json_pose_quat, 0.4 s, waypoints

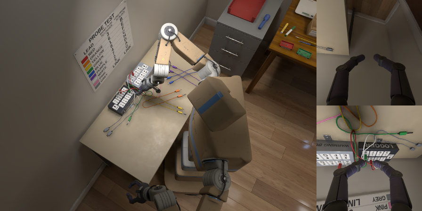R 426 -275 139, 53 -9 -84, 37 92 14, 21, tips 0 -19 146, 0 19 147. L 427 321 165, 67 -12 -73, 17 99 -1, 20, tips 0 18 146, 0 -18 147. Base. Camera 257 422 1389, 3 -43 -90, -100 -4 -2
{"right": {"position": [0.426, -0.275, 0.139], "rotation": [0.281, 0.202, 0.938, 0.012], "gripper": 0.021, "thumb": [0.000, -0.019, 0.146], "index": [0.000, 0.019, 0.147]}, "left": {"position": [0.427, 0.321, 0.165], "rotation": [0.364, 0.077, 0.928, -0.037], "gripper": 0.020, "thumb": [0.000, 0.018, 0.146], "index": [0.000, -0.018, 0.147]}, "base": [0.000, 0.000, 0.000]}

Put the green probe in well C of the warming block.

{"right": {"position": [0.431, -0.237, 0.133], "rotation": [0.104, 0.435, 0.873, 0.196], "gripper": 0.020, "thumb": [0.000, -0.018, 0.146], "index": [0.000, 0.018, 0.147]}, "left": {"position": [0.428, 0.320, 0.165], "rotation": [0.364, 0.077, 0.928, -0.036], "thumb": [0.000, 0.019, 0.146]}}
